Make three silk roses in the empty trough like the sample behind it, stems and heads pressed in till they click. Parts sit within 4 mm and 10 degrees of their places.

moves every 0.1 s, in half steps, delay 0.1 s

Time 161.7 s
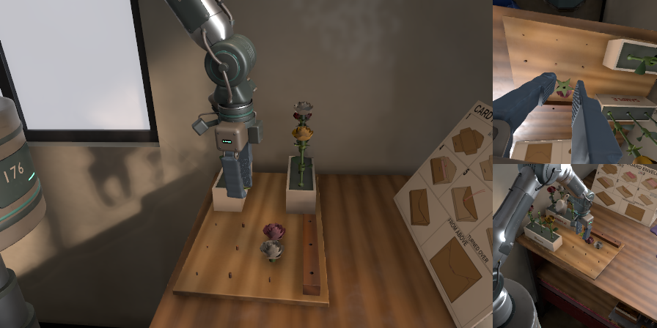C524 R496582413503599511523488597032e433447409

R483432558500420502500
R484434558502418502500
R485436560501418503500
R482440561500418500500
R482444564500418500500
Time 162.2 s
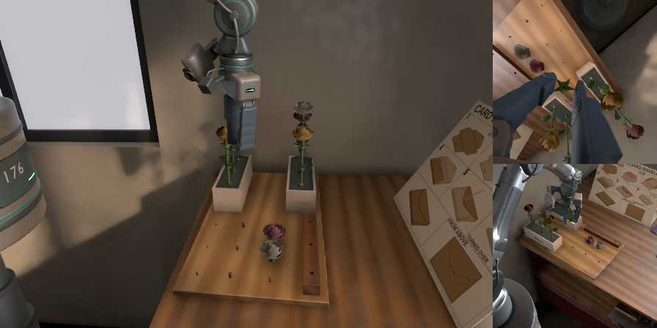C524 R492565429494599510449489585032e426438418

R483444568500418500500
R481448573500420500500
R479452578500422500500
R478462585501424502500
R480474591500428502500
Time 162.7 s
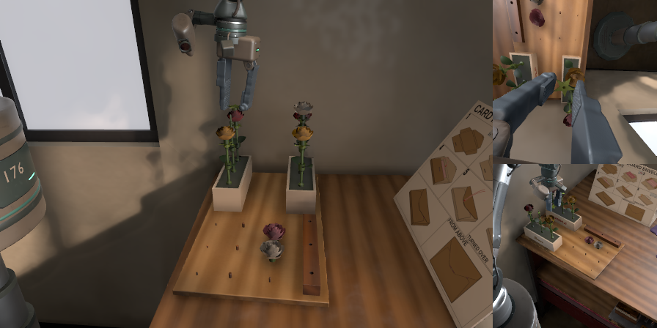C524 R488551449489599502404489527032e420431430

R482506578500440500500
R483536558500452500500
R491546531502472500500
R496540507503488499500
R497520497
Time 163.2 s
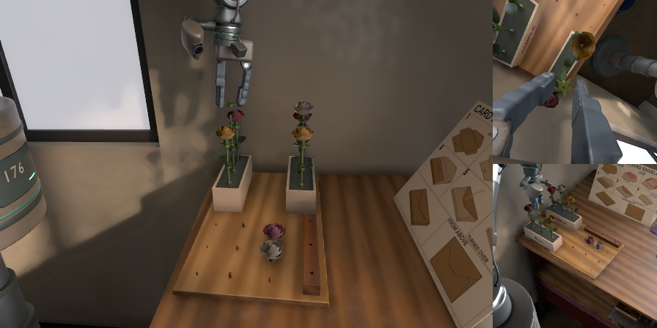C524 R485557465488599496402488483032e420435442

hold
R499496497
hold
R499498497
hold
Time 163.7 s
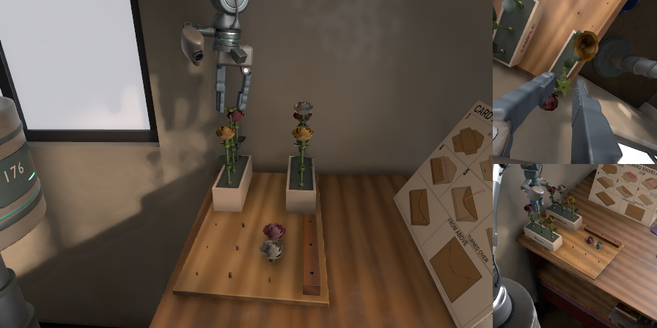C524 R484559465489599497402488483032e421436442

R497496497
R498496495
hold
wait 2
R497502497498500499500
R495508496496500499500
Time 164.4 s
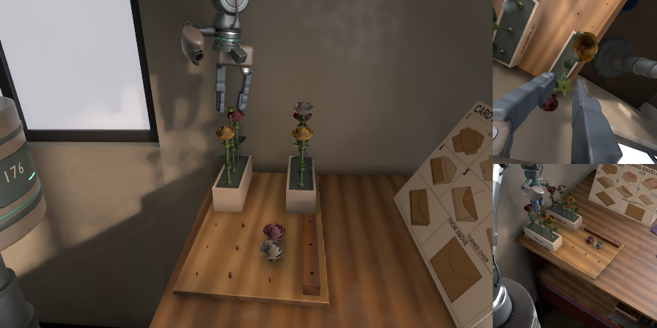C524 R484559464489599497402489483032e421436442

R495510496
R496506499
R496504499
R499504497
hold
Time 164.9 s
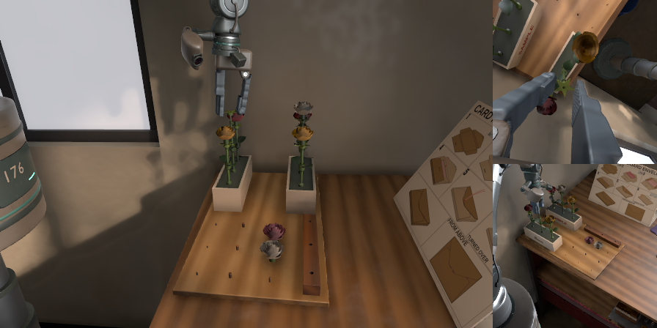C524 R484561464489599495402489483032e421437443

hold
hold
R496502499
R496508499499500502500
R496510499
R498510499
